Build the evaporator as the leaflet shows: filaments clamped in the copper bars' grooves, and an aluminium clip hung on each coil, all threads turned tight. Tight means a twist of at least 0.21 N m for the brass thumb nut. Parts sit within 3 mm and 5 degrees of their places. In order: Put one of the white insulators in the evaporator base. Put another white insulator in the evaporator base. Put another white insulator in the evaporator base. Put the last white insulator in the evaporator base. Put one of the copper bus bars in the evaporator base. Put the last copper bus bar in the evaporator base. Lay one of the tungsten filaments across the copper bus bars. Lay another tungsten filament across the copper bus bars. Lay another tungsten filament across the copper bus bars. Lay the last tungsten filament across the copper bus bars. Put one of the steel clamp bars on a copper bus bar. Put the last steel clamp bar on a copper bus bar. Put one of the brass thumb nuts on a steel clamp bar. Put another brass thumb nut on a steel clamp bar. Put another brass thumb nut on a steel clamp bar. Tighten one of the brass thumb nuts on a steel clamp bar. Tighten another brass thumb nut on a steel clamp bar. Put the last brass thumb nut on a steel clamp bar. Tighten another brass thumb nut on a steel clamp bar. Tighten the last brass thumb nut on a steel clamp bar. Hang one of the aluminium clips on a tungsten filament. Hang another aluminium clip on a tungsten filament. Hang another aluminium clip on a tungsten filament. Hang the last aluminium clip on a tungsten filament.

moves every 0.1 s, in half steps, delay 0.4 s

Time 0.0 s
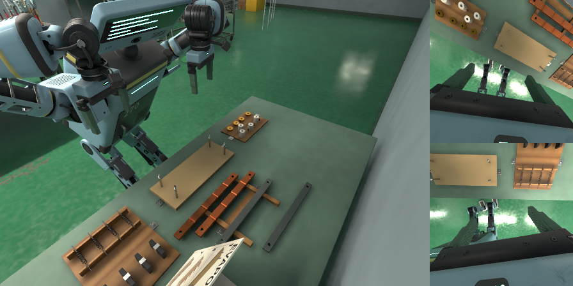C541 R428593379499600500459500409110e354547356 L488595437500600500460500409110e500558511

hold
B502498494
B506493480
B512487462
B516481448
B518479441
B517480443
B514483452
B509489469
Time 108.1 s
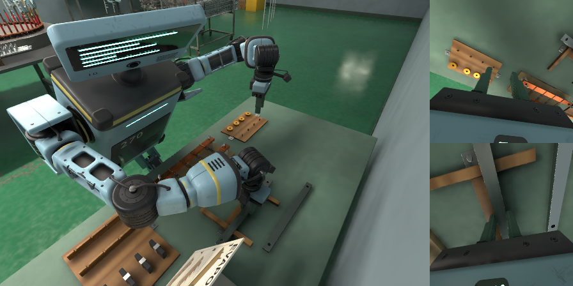C541 R524670357499600501578501438022e454611325 L544627445499600500460500408040e530591519

R500460500e501472496 L484500489500530500500
R500432500e501462496 L472500483500546500500
R498412502e502456498 L463498478500560500500
R487404515e499454494 L457500478500570500500
R469416532e494460491 L457500478500570500500
R447448555e489476486 L459500475500570500500
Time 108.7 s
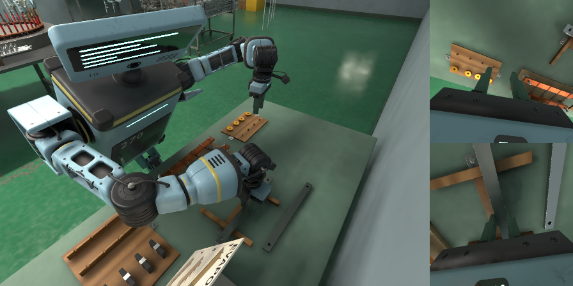C541 R524663357499600501578501438022e454607324 L541627443499600500443500418040e531590518

R431478574e489492486 L461500475500568500500
R422500580e494504491 L468502482500556502500
R422500582e497504496 L477500488500540502500
R422502584e505504507 L486500492500522500500
R422502584e508504511 L493500497500508500500
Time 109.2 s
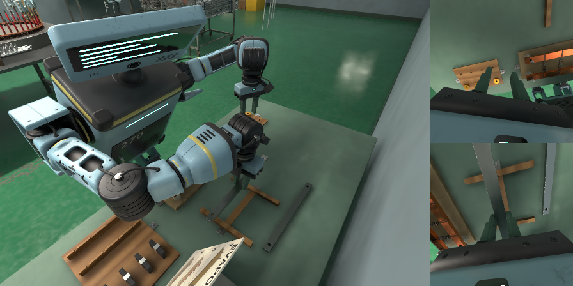C541 R514646368500600501578501438022e452599322 L530627437499600501405500469040e534588512

R425502579e514504520 L498500500500502500500
R432504572e514504520 L500498500
R449516554e511510516
R468524535e509514513
R487518515e503510506
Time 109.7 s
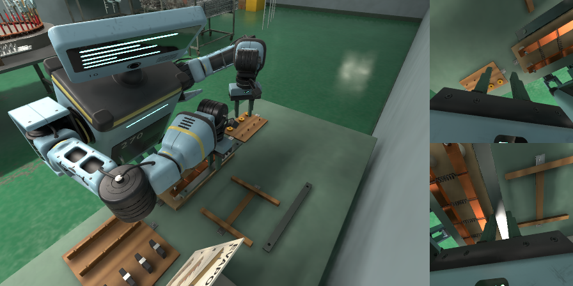C541 R493646389500600501578501438022e454600323 L526627435499600501401499488040e535587510

R497506505
hold
hold
hold
R500498500 L500500500
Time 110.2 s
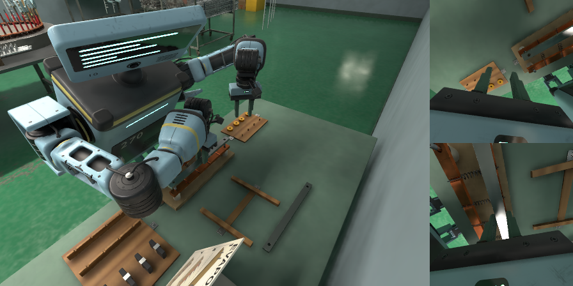C541 R485650398499600501578501438022e455602326 L526627435499600501401499488040e535586510

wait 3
R500498500
R500504500
R500508502
R500508500
R500508500
R500508500
R500506500
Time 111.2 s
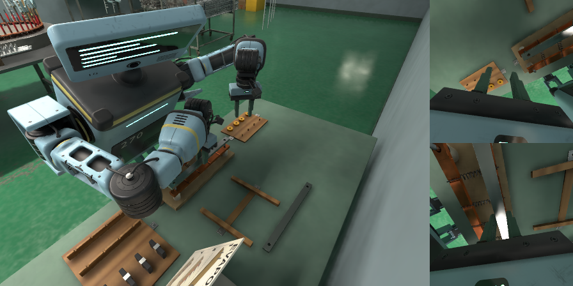C541 R485652398499600501578501438022e455603326 L526627435499600501401499488040e535586510

R500506500
R500508500
R498508500
R498506500
hold
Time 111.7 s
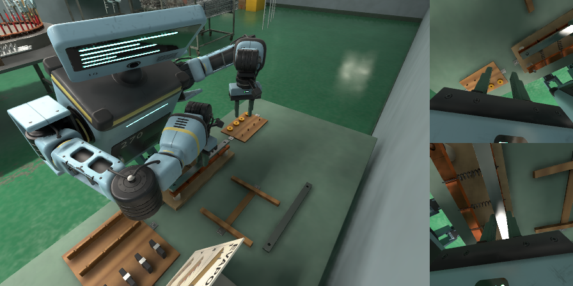C541 R485655398499600501578501438022e455605326 L526627435499600501401499488040e535586510

hold
hold
R500498500
R500500500
R500504500
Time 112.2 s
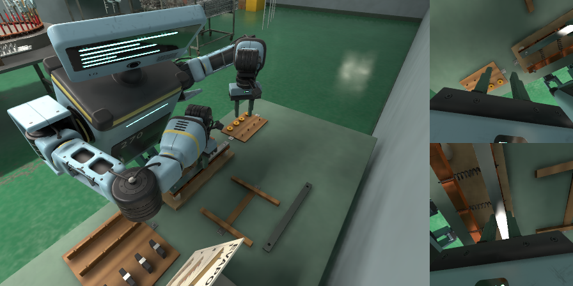C541 R485657398499600501578501438022e455606326 L526627435499600501401499488040e535586510

R500504500
R500502500
hold
hold
R500502500500500500514 L507502482500506500500
R500500500 L517504460500512500500
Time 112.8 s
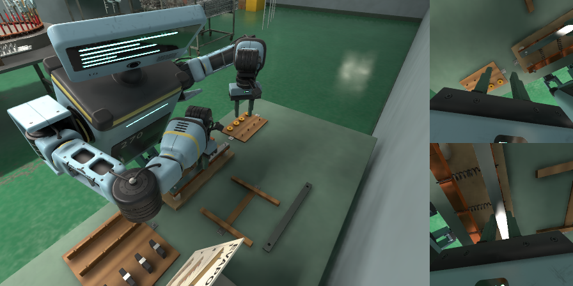C541 R485658398499600501578501438022e455607326 L526627435499600501401499488040e535586510

R500484500 L528508434500518500500
R500466500 L537512416500524500500
R500456500 L541512405498528500500
R500458500 L542512400498528500500e523490408
R500472500 L542512400500528498500e519492405
R500490500 L544512398500528498497e513494406
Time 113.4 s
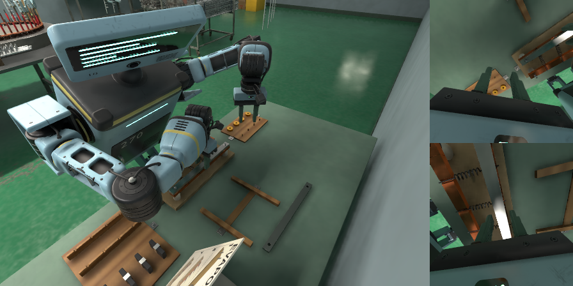C541 R485654398499600501578501438036e455605326 L532629422499600501400499501040e540585498

L542512398498528500500
R500500498 L544512398498530498500
L544512398498530498500
R500500500 L544512398500528498500
L544514400500528498500e482508395
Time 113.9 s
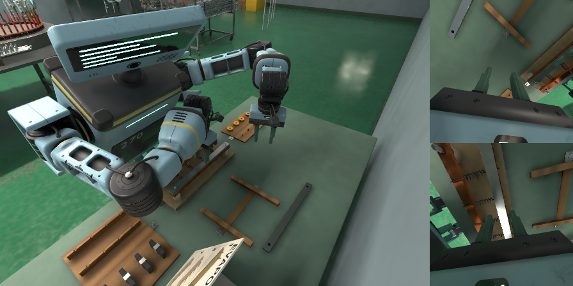C541 R485649398499600501578501438036e456602327 L543632395499600501404498527037e545583472

L542514400498530500500e474506393
L541518407498530498500
L537524416498528498500
L528532436500520498500
L519538460
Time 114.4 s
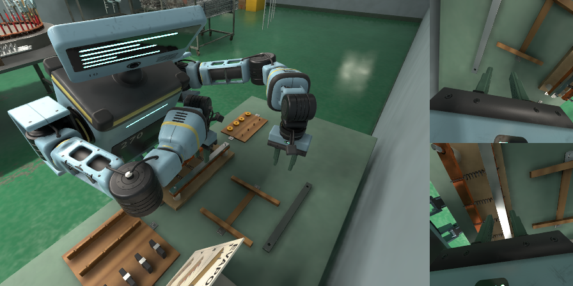C541 R485648398499600501578501438036e456601327 L555636368499600501415498552037e541586444

L511528482
L505512493
hold
L500500500
hold
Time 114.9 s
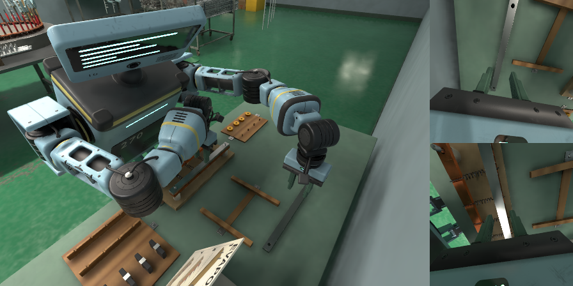C541 R485648398499600501578501438036e456602327 L561644354500600501423499564037e534592426

hold
hold
L498516500
L498536500
L498558502
L498572502e504530509
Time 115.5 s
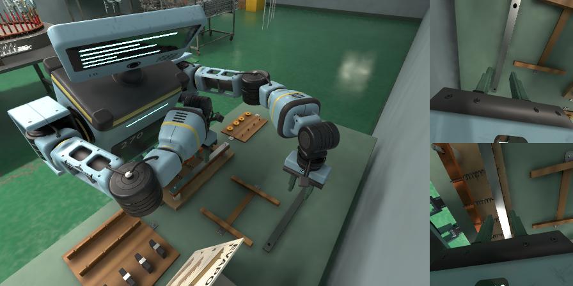C541 R485648398499600501578501438036e456602327 L561644354500600501423500564037e534592426

L498578502
L498574500
L498562500
L500546500
L502534500498500500500
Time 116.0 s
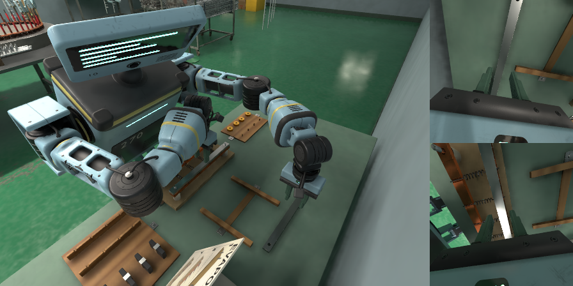C541 R485648398499600501578501438036e456602326 L561657354500600501423500564037e535597427

L500524500
L500510500
hold
hold
L500500500500500500472
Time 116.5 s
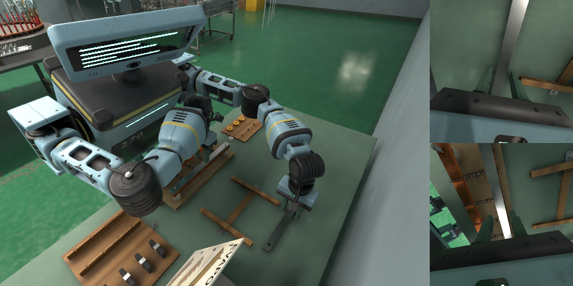C541 R485648398499600501578501438036e456602327 L561672354500600500423500564037e534606426

hold
hold
hold
hold
hold
hold
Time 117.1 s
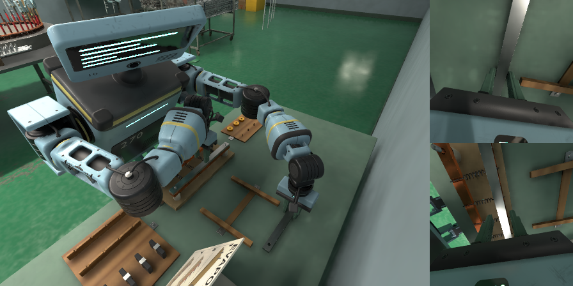C541 R485648398499600501578501438036e456602327 L561672354500600500423500564022e534606426

hold
L500484500
L500464500
L500436500
L500416500e504452501
L500404500e502446498
L498404498e498452498
L498426498e497464494
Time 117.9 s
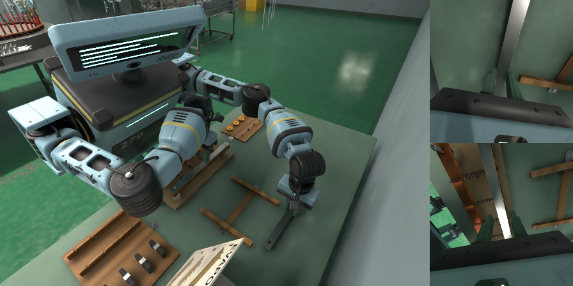C541 R485648398499600501578501438036e456602326 L561666354500600500423500564022e535603427

L500454500e497476494
L500478500
L500490500
hold
hold
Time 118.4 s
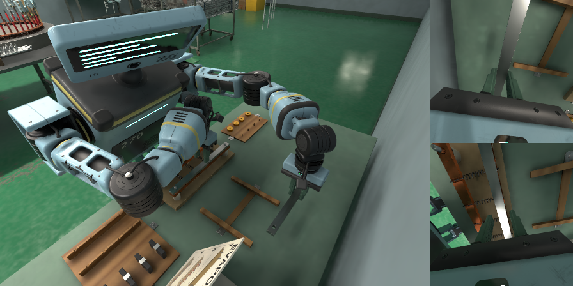C541 R485648398499600501578501438036e456602326 L560646354500600500423500564022e534592427

B496502500
B485506500
B471511500
B458516500
B451519500
B448521500
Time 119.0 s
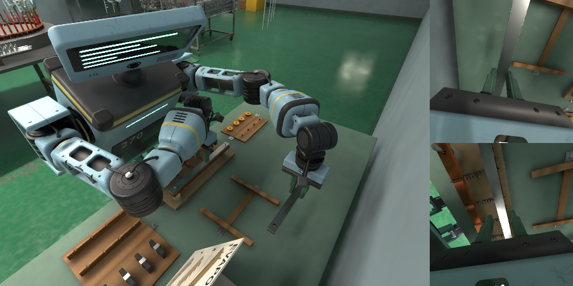C541 R485649399499600502578502438036e454602329 L560645355500600500423499564022e533592429

B452519500
B460515501
B473510501
B488505500
hold
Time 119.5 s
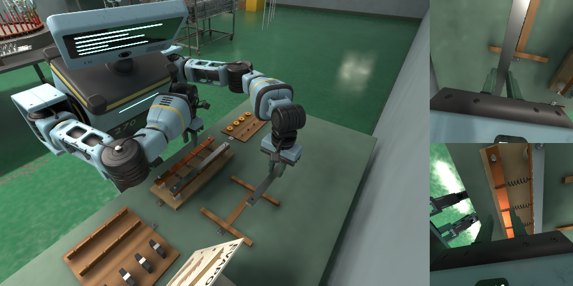C541 R472648421499600501578501438036e444602347 L547645377500600500423500564022e522592448

hold
hold
hold
hold
hold
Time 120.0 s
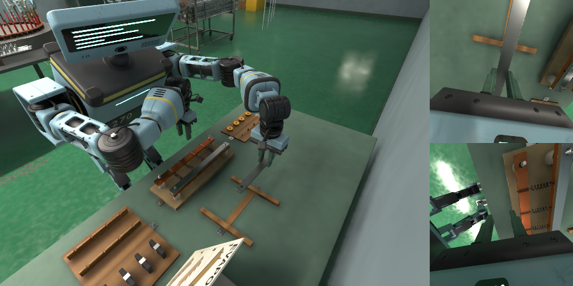C541 R467649430499600501578501438036e437602359 L542645386500600500423500564022e516592460

hold
hold
hold
R493494485500510500500
R483490466500524500500 L496496501
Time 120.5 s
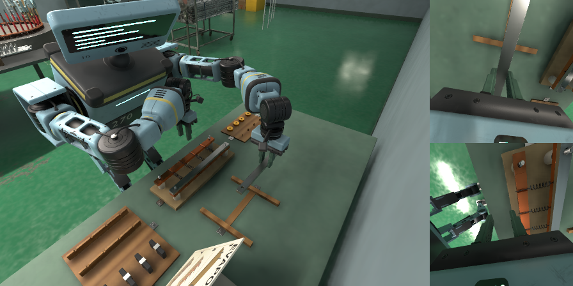C541 R467648430499600501578501438036e437602358 L542645386500600500423500564022e516592459

R473482444500538500500 L481496506
R466476427500550500503 L460496514
R462472418500558500500 L435496523
R459472414500562500500 L414496529
R457470412500564500500 L400496531e518490539
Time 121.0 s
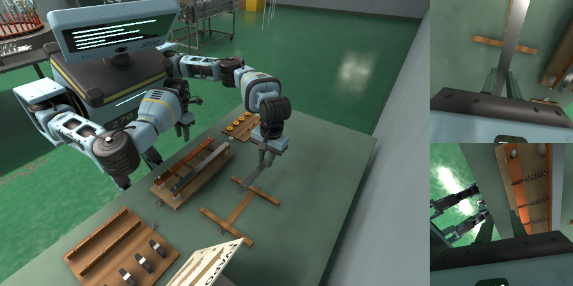C541 R464646423499600501567501426036e433601352 L540645387500600500423500564022e517592460

R457472412500562502500 L396498532500498500500e512486532
R459472410498562502500 L395498534e509488527
R459472412498562500500 L397498536e508488519
R459470414500562500500 L397498534500500502500e504490509
R459472414500562500503e406472465 L396498532e500494500
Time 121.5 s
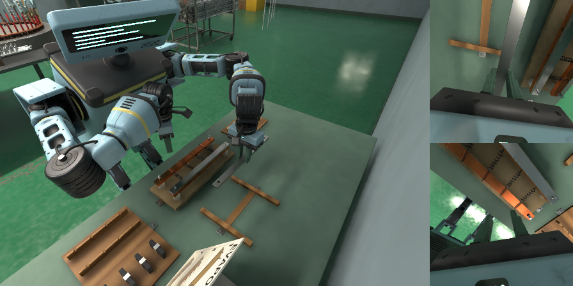C541 R453639400500600502517502401039e414598334 L518645394501600500422501563022e522590471

R461472414500560500500e405470471 L396498532e496490491
R462474420500556502500e412480478 L397500534500500502500e493490487
R470480439500544502500 L404500530e490492480
R480486457498530500500 L415504526500498502500e490494478
R489492476498516500500 L439514520
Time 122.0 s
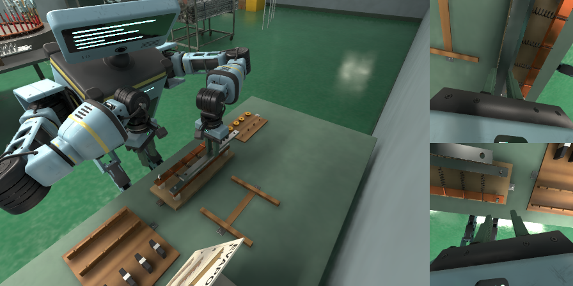C541 R444632378500600501465501406042e394594324 L493646402500600500422500562022e522588474

R496496489500508500500 L462522513
R500498498500502500500 L483516505
L494506501
hold
L500498500
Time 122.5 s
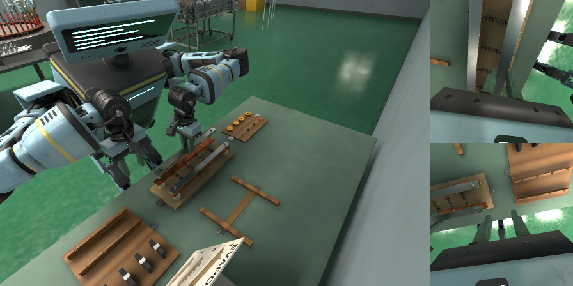C541 R438628365500600501438501422042e377591321 L471649409500600500421500561022e520587469

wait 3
L500498500
L500504498500502498500
L500508498
L498508498
L498508500
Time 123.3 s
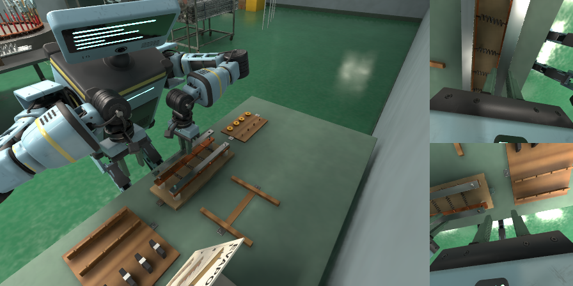C541 R438628365500600501438501422042e377591321 L470650409499600500421499562022e520588468

L500508500
L500508500
L500506500
L500506500
L500508500
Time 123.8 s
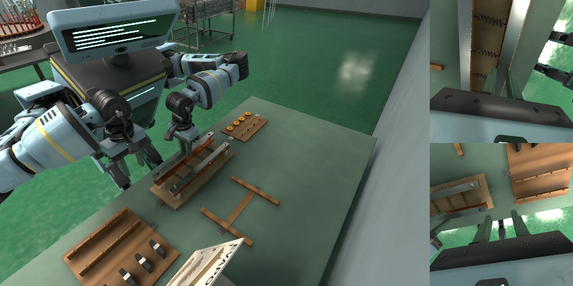C541 R438628365500600501438501422042e377591321 L470654409500600500422500562022e520590468

L500506500
hold
hold
hold
L498498500
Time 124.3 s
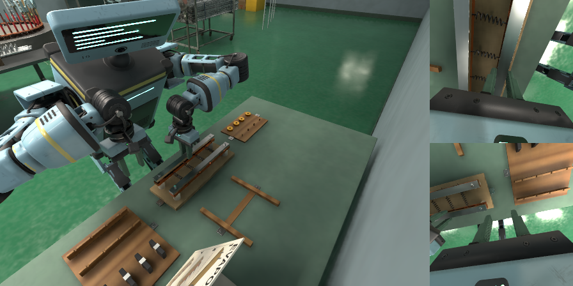C541 R438628365500600501438501422042e377591321 L470656409500600500422500562022e520591467

L500502500
L500504502
L500504502
L500502500
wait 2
R490500481 L500502500500500500514
